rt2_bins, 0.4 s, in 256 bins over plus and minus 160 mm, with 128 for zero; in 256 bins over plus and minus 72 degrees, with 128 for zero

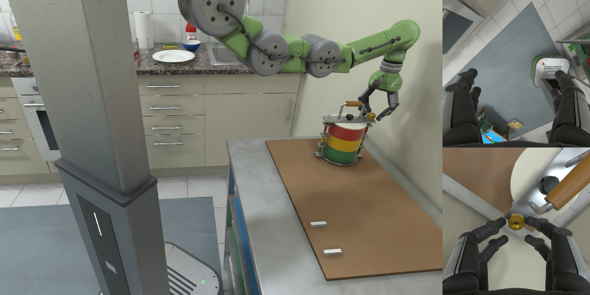R 583 -536 189, 0 0 -100, 21 98 0, 32, tips 18 -24 146, 18 24 147, -18 23 146, -18 -23 146. L 325 477 196, 0 0 -100, 0 -100 0, 126, tips 18 74 147, 18 -74 147, -18 -74 147, -18 74 147. Base. Camera -460 -579 629, 70 44 -56, 55 -83 3

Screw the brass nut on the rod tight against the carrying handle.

0 128 133 129 129 127 161 190 128 128 128 128 128 128 128 128 128 128 128 128 128 128 128 128 128 128 0 128 128 128 128 128 128 128 128 128 128 128 128 128 128 128
